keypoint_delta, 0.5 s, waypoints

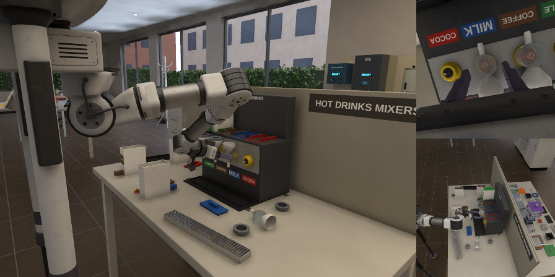R 68 324 1140, 74 36 57, -60 -1 80, 60. Base. Camera 1246, 0 21 98, 100 0 0

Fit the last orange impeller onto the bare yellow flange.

R409441504448574495505537466 B500500500
